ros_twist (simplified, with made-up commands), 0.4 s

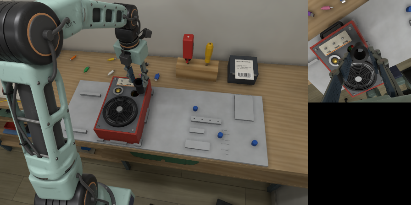R 498 -44 193, 0 0 -100, -28 -96 0, 45. Base. Camera -47 -259 862, 55 17 -82, 17 -98 -9

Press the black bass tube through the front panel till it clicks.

twist: {linear: {x: -0.003, y: 0.058, z: -0.026}, angular: {x: 0.01, y: -0.02, z: 0.20}}
gripper: {position: 0.036}
cmd_vel: {linear: {x: 0.000, y: 0.000}, angular: {z: 0.000}}
